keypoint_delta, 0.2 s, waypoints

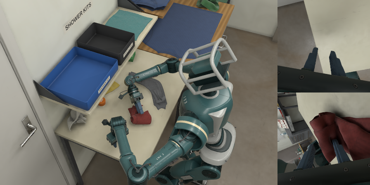R 0 1424 1069, 33 54 -78, -21 84 49, 45. L -125 1364 818, -5 100 6, 76 0 65, 30. Base. Camera 2255, -1 76 65, 100 1 0

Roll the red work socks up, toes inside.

R501497499500497497499505502 L500500500 B500500500
